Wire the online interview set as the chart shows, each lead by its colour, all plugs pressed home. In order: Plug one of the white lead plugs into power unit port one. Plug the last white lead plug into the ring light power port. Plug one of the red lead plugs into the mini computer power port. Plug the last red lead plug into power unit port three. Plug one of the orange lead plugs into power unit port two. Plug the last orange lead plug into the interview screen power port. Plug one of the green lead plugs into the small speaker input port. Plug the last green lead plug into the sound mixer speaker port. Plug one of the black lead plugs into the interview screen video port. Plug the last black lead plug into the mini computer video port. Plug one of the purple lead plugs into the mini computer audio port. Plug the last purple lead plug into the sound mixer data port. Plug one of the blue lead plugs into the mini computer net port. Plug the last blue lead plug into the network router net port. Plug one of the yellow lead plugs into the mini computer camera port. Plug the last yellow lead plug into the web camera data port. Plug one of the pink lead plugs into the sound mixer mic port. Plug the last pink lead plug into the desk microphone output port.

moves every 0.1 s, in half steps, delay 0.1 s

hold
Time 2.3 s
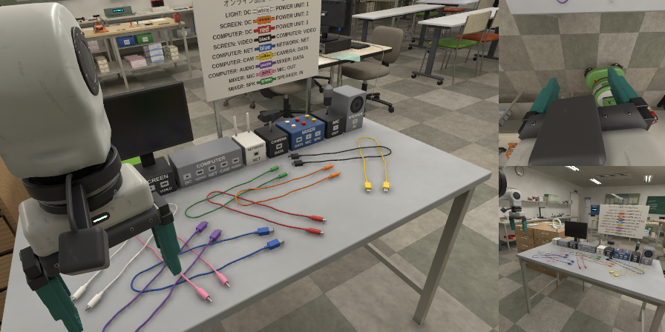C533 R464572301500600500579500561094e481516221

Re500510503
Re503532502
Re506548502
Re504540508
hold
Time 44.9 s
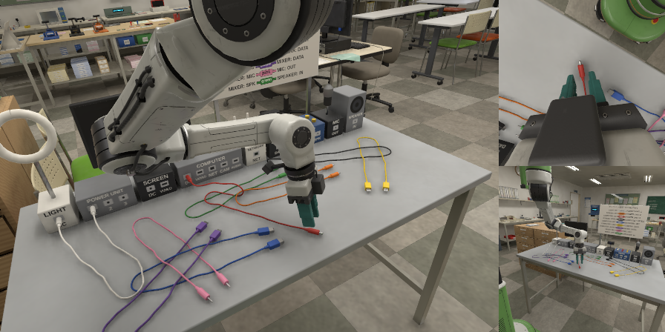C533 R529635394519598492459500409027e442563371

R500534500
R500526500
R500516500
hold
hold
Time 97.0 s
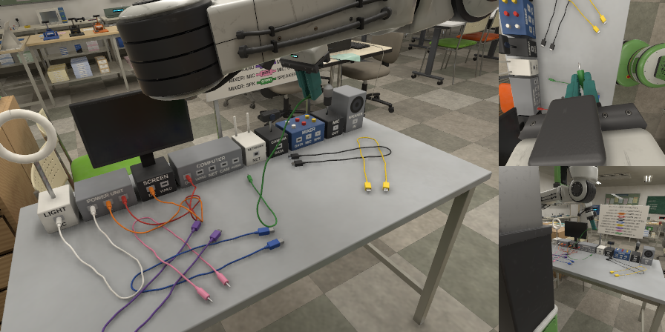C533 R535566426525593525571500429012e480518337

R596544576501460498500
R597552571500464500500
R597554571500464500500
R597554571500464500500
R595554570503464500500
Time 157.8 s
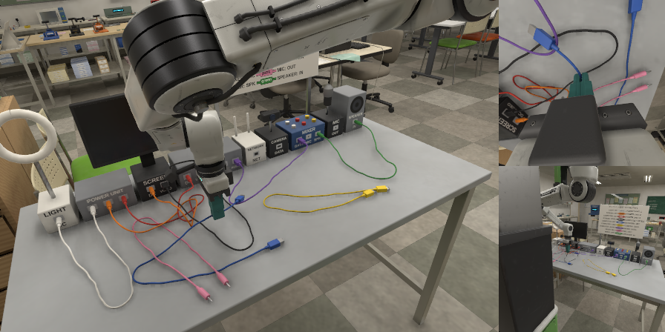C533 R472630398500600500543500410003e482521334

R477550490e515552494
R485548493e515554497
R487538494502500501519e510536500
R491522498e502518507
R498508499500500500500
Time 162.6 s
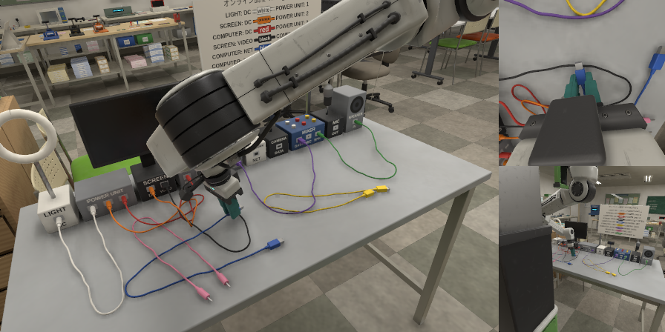C533 R480637411515598515570500429016e486537333

R484456546499444502500
R485468552498440499500e485488529
R484476556500440500500
R481484559499440502500
R481490559499440502500
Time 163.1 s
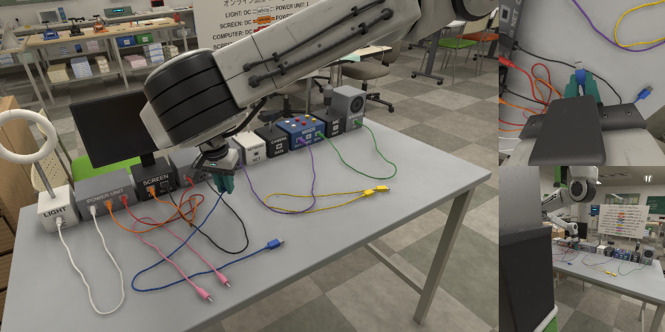C533 R476627423506598520596500471016e483533338

R480496561500440500500
R479500562500440500500e488510560
R479502562500440500500e488508567
R480506561499444502500
R481520554497456500500
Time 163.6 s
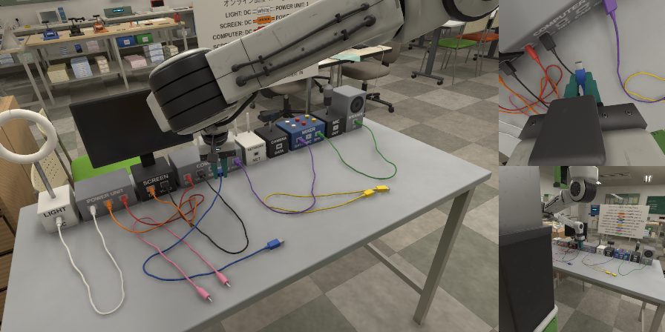C533 R470626439495598519597500525016e480535353

R483532548500470500500
R485536532500484500500
R491530521
R492522514
R495516509
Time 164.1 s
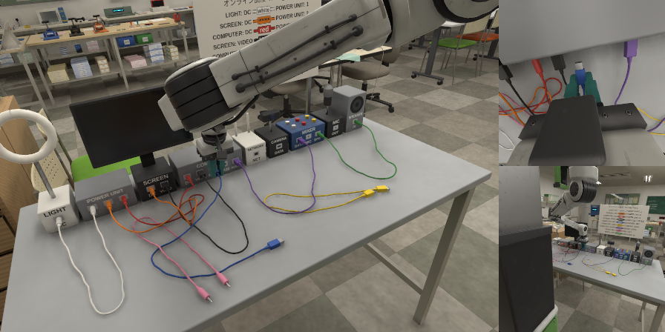C533 R466633450491598516588500548016e481542365

hold
R500502500
hold
R500500500
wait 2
R503498502
R502498507
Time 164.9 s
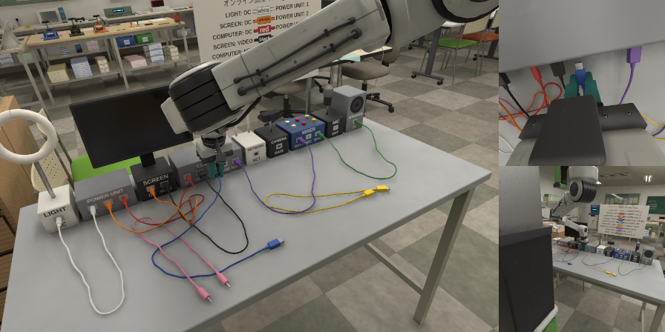C533 R465635451491598516588500547016e481543367

R504498511
R501498511
R500498510
R495498509
R495500509
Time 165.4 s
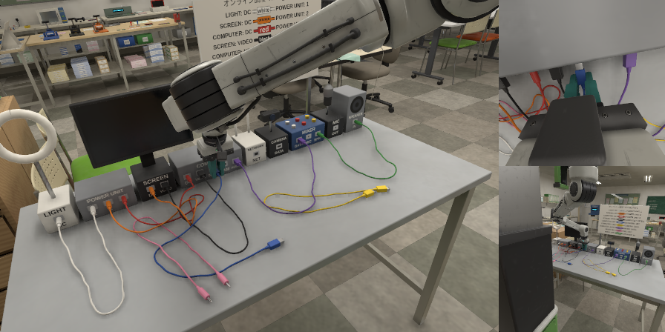C533 R466635454491598516588500547016e481543369

R495500509
R495500509
R495500509502500501500
R494500511
R494498511
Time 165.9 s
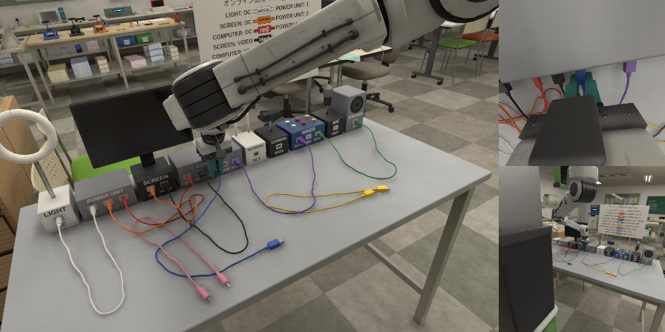C533 R464635455491598516588500548016e482544371

R494498513
R492500517
R491500518e499496514
R491498518
R493498512
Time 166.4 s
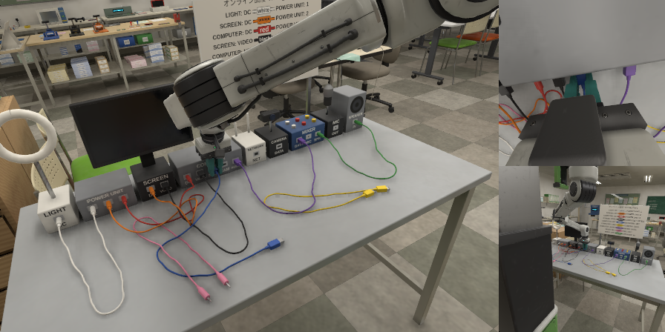C533 R464635457491598516588500548016e482543373

R495498509
R498498506
R500498503
R502498501
hold
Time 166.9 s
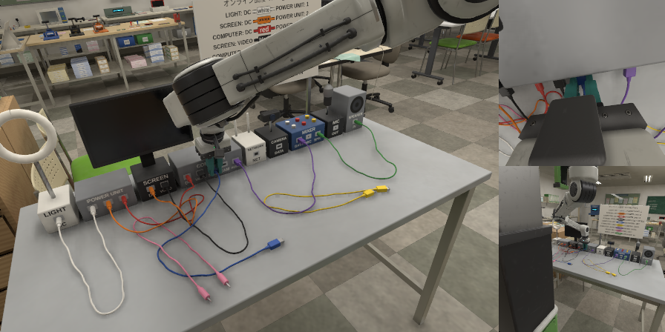C533 R463635457491598516588500548016e481543373

hold
R500498503500500500510
R500498500500500500507
hold
hold
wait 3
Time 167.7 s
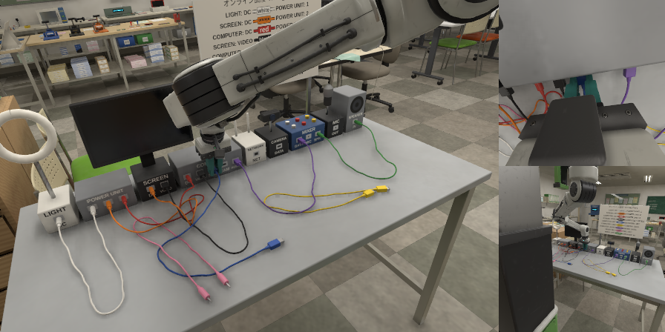C533 R463635457491598516588500548016e481543373

hold
R500500500500500500505
hold
hold
hold
hold
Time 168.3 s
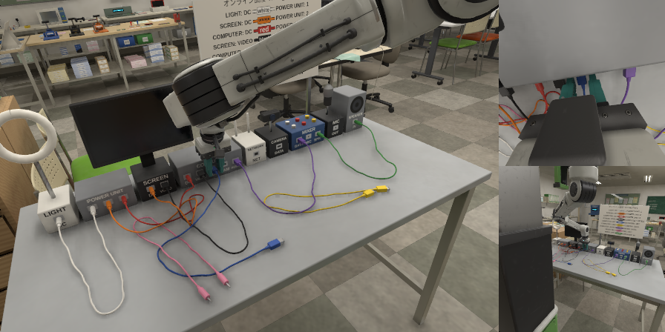C533 R463635457491598516588500548028e481543373

hold
R501494498
R505480494
R508466483500504500503
R520460462500518500500
R532460441500534500500e490468429
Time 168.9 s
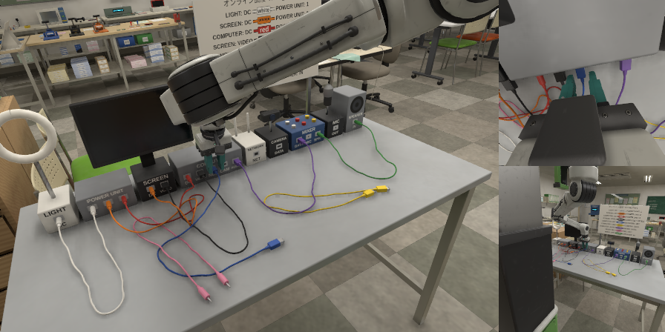C533 R465630455491598517589500545028e481541371

R544470422501548498500e496470412
R549482409501556498500e503474406
R553494404501560498500e511480406
R553500404500562500500e515480410
R554504403500562500500e519480415
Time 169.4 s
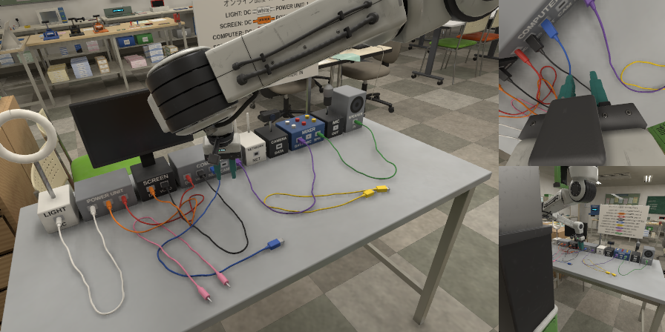C533 R477625433500598520600500501031e480534348

R554506403500562497500
R553506404500562497500
R553506404500560500500
R554506403500560500500e524470437
R553508404500560497500e522468446
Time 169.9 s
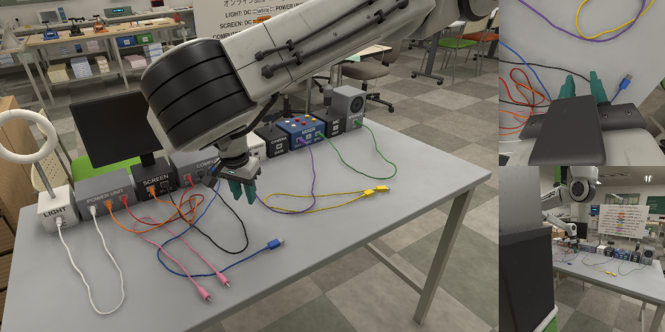C533 R491627407510598517585501447031e486529327

R548514410500558497500
R543518420500554500500e531496451
R535520436500542500500e535514456
R528518456498530499500e525516471
R517512472498520499500e516512482
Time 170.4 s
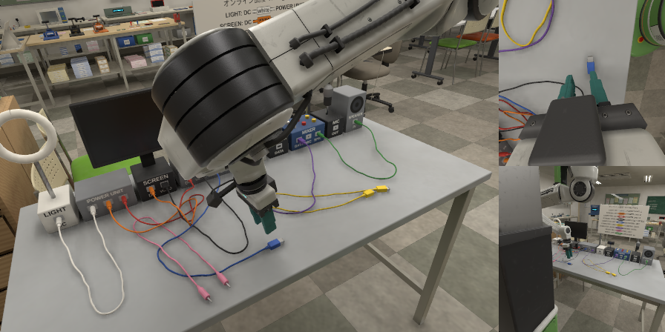C533 R502631387517598511553500415031e494525314

R508506483500512500500e513508487
Re509506492
hold
hold
R500502500500500500495
R502514501500498500500
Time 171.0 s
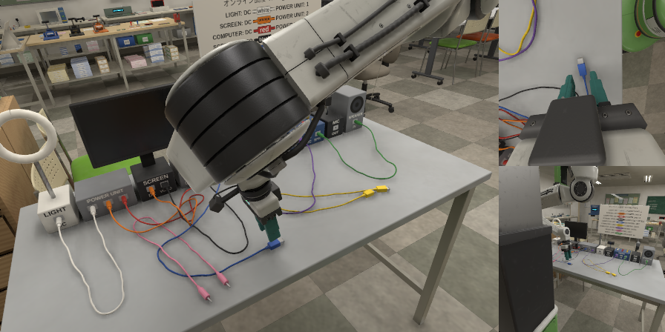C533 R504632384518598510546500411031e497527311

R503528500500496500500
R503538500500496500500
R502540497500496500500e516540500
R501536498e522544495
R501528498e522538495
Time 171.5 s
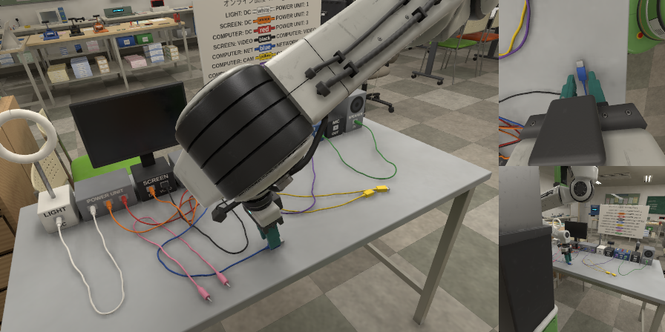C533 R504640384518598510549500413026e499533311

R500516500e512522497
hold
hold
R500500500500500500474
hold
hold
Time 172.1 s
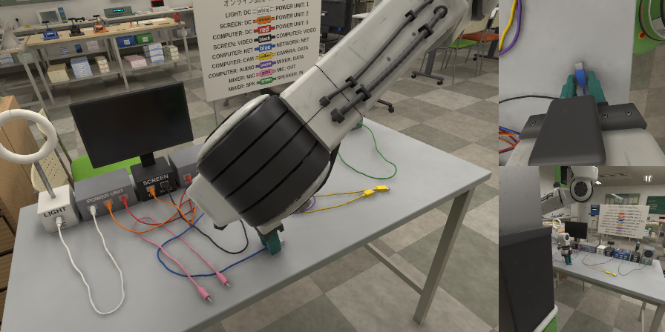C533 R504643384518598510549500413026e502539310

hold
hold
hold
hold
hold
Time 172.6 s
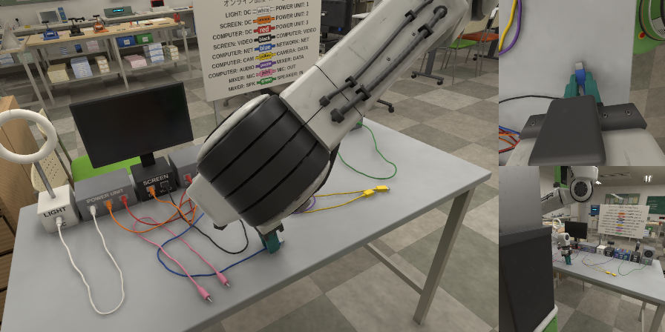C533 R504643384518598510549500413016e502539310

R502482501
R503464505500498500500
R517454526500486500500
R531454550500474500500
R550462578500462500500
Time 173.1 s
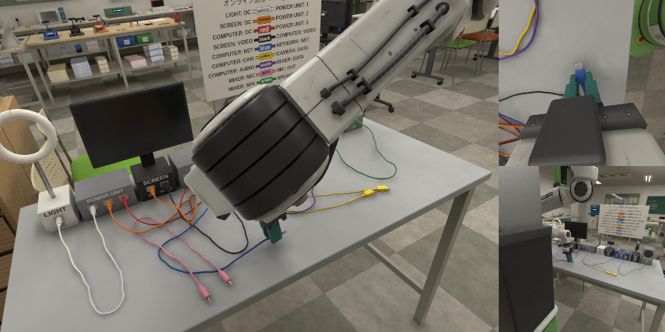C533 R506636387517598511555500416016e501536310

R559472596500454500500
R565478605501448498500
R565478605501446498500e510588561
R561478607500446500500e517596572
R552478608500444500500e521598586
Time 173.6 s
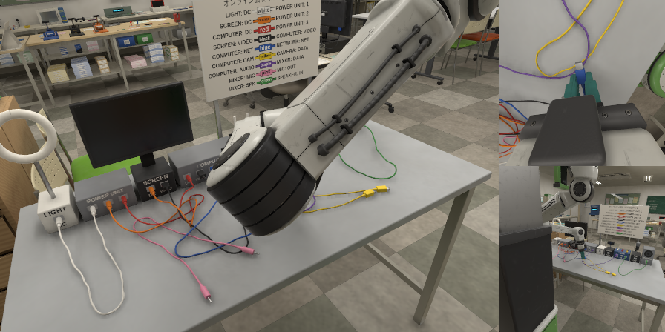C533 R522629413511598518585500447016e501551320

R534480611500440500500e525594597
R513484612500438500500e529586602
R483490612502438501500e530572603
R457494606502440501500
R433498597502442501500
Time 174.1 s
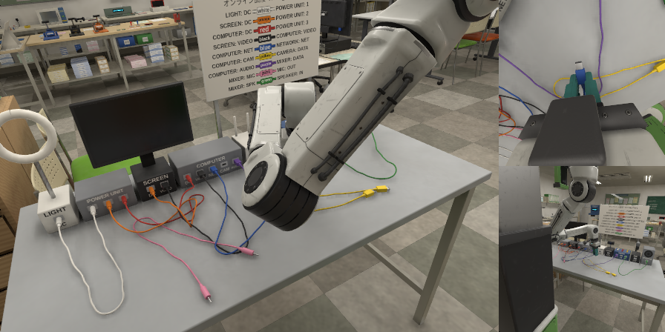C533 R525625442501598521600500499016e507574346

R421502590502446501500
R417504582502450501500
R423508574502456501500
R439520561502470501500
R454532548503482502500
